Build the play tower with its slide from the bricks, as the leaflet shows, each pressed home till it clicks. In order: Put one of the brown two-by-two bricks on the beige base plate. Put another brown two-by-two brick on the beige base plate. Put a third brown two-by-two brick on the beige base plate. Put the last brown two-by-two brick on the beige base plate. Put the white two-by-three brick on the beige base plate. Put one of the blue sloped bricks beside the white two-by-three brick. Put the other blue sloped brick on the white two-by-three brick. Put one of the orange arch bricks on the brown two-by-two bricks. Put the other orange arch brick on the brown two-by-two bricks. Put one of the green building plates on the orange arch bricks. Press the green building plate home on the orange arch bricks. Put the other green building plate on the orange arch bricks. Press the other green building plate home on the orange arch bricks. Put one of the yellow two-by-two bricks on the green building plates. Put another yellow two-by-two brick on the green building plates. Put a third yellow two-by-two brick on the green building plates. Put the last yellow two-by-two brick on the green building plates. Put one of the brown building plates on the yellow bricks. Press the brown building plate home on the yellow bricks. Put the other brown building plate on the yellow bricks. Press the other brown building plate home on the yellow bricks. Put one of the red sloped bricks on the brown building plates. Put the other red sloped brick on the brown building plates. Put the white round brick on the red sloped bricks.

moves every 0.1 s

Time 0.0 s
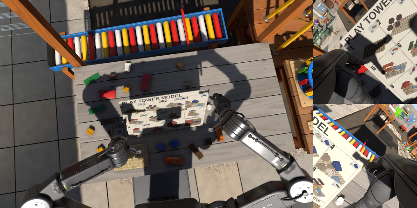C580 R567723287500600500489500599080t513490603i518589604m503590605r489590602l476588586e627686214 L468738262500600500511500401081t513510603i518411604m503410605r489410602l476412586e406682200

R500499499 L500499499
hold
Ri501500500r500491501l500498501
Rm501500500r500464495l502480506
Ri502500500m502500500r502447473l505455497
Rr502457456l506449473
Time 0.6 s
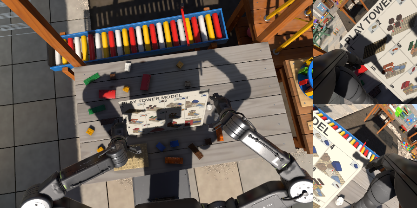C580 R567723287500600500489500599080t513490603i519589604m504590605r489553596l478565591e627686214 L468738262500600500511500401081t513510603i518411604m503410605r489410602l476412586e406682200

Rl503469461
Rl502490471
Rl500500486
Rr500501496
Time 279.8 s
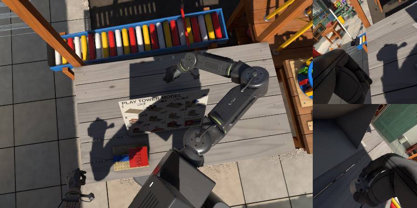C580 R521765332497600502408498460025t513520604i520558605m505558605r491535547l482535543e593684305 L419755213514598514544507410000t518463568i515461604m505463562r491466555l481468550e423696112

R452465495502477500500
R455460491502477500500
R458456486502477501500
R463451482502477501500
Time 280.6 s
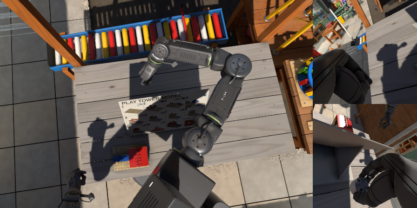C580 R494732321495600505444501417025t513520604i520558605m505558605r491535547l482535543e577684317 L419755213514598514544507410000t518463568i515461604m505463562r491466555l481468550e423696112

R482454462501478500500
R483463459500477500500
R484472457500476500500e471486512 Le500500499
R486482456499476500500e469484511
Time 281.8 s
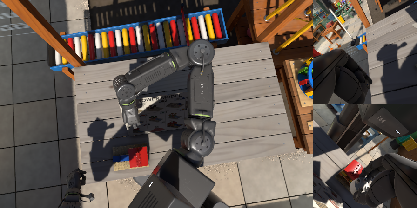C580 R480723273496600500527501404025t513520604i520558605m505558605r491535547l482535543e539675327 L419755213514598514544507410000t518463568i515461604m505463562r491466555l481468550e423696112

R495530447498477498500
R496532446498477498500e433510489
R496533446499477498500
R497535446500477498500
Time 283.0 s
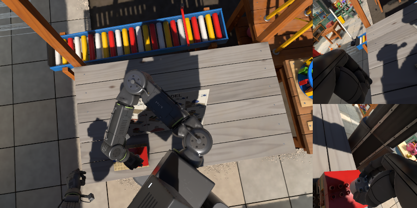C580 R480760230501600500579499438025t513520604i520558605m505558605r491535547l482535543e487693306 L419755212514598515544507410000t518463568i515461604m505463562r491466555l481468550e423696112

Ri499490497m500492497r500501500
hold
hold
hold
hold
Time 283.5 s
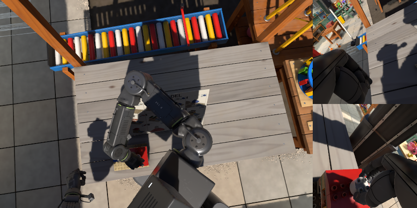C580 R481762230500600500579500438025t512520604i520558605m505558605r491536547l482535543e487694306 L419755212514598515544507410000t518463568i515461604m505463562r491466555l481468550e423696112

hold
R502499501
hold
hold
R502500500
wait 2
R502502499
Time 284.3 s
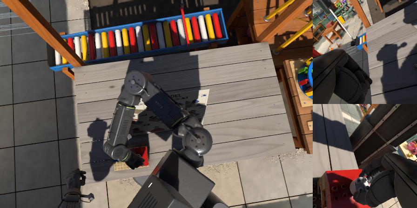C580 R481762230500600500579500438025t512520604i520558605m505558605r491536547l482535543e487694306 L419755212514598515544507410000t518463568i515461604m505463562r491466555l481468550e423696112

R502505499501499500500
R502507500
R502506500
R501504500
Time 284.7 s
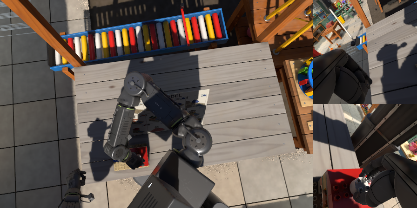C580 R481764230500600501579500439025t513520604i520558605m505557605r491536547l482535543e487696305 L419755212514598515544507410000t518463568i515461604m505463562r491466555l481468550e423696112

hold
hold
R501504500t502522493i498488496m500490497
R502506500t504535484i497481493m500484493l500499501
R502508500500499500500t506542478i497477491m499480491
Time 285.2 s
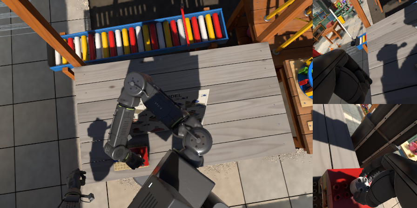C580 R481765229500600501579501439024t513520604i520557605m505557604r491536547l482535543e487696305 L419755212514598515544507410000t518463568i515461604m505463562r491466555l481468550e423696112

R502509500t506543477
Rl500500499
R502506500i497476490
Ri497478492
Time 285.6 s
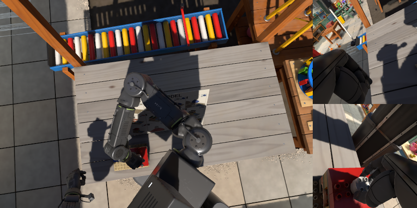C580 R481766230500600501580501440022t512521604i518557605m501555604r491536547l481535543e487697305 L419755213514598515544507410000t518463568i515461604m505463562r491466555l481468550e423696112

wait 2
R501503499
R502500499t504533485i499483494m503485493
R502499499t501512497i500494499m502495498
Rt500499500i499500500m500501500
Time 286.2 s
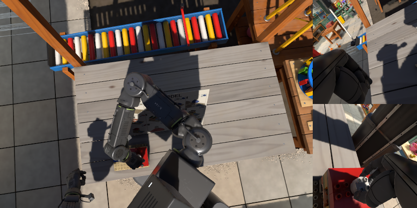C580 R481765229500600501580501440023t513521604i519558605m501555604r491536547l481535542e486697305 L419755212514598515544507410000t518463568i515461604m505463562r491466555l481468550e423696112

Rt500499500i499501500
Rt500499500i499502500m499501500
Rt500499500i500502500m499502500
Rt500494500i500506500m500506500r500499501l500500501
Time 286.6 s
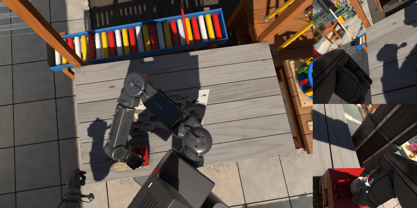C580 R481765229500600501580500440029t512517604i518561605m500558605r491536547l481535543e487697305 L419755212514598515544507410000t518463568i515461604m505463562r491466555l481468550e423696112

Rt500491499i501508500m502509500r500499504
Rt500494500i501506500r500499503l500499503
Rt500498500i501501500m503504501r500499506l501498504
Rm503502500l501499505
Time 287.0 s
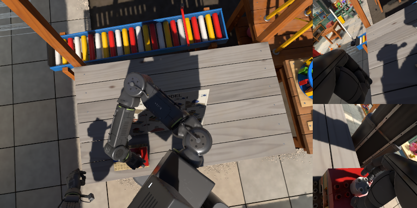C580 R481765229500600501580500440043t512511604i519567605m503566605r492534553l481533546e487697305 L419755212514598515544507410000t518463568i515461604m505463562r491466555l481468550e423696112

Rt500501500m503501500r500499504l501500503
R501498500r500500502l500500502
R501488501e500491502
R502476501l500500501e500484503
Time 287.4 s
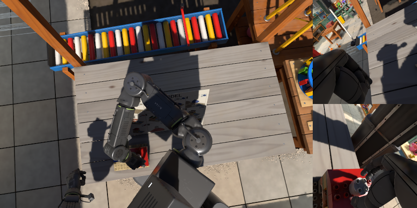C580 R481763230500600501580500440042t512511604i520566605m505567605r492534555l482533549e487696305 L419755212514598515544507410000t518463568i515461604m505463562r491466555l481468550e423696112

R505465502e503478507
R509458503t500497500i500503500m500503500l501500501e506475509
R512454504t500492500i500509500m500509500e509473511
R513451505t500487500i500514500m500514500e510472511
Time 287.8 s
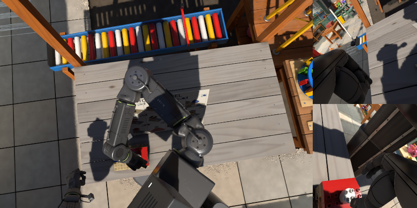C580 R484748231500600501580501440053t512507604i520572605m505572605r492534555l482533550e488687308 L419755212514598515544507410000t518463568i515461604m505463562r491466555l481468550e423696112

R512454505t500484500i500517500m500517500e511475509
R511457504t500485499i500514499m500515500e511476509
R510465503m500509500e509480506
R509471503e508485505
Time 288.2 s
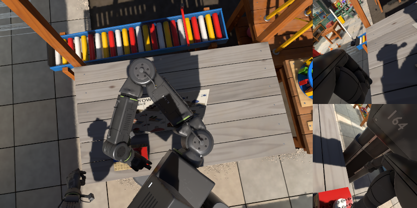C580 R487734232500600501580501440080t512490603i520589604m505589605r492534555l482533550e492678311 L419755212514598515544507410000t518463568i515461604m505463562r491466555l481468550e423696112

R506483502e505490503
R504492501
hold
R501499500
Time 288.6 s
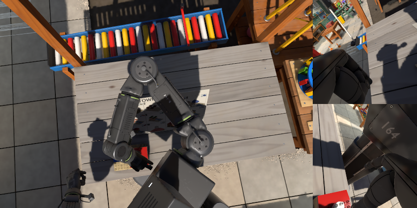C580 R488730232500600501580500440080t512490603i520589604m505589605r492534555l482533550e493675312 L419755212514598515544507410000t518463568i515461604m505463562r491466555l481468550e423696112

hold
hold
hold
hold
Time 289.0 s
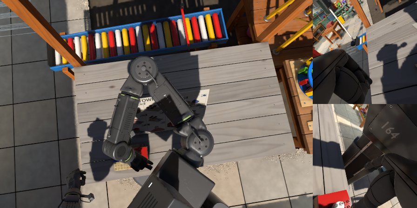C580 R488730232500600501580500440080t512490603i520589604m505589605r492534555l482533550e493675312 L419755212514598515544507410000t518463568i515461604m505463562r491466555l481468550e423696112

hold
hold
hold
hold
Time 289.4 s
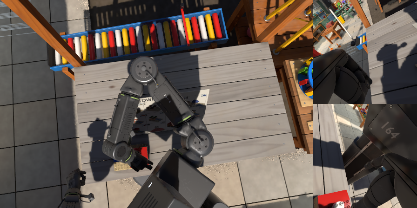C580 R488730232500600501580500440080t512490603i520589604m505589605r492534555l482533550e493675312 L419755212514598515544507410000t518463568i515461604m505463562r491466555l481468550e423696112

done
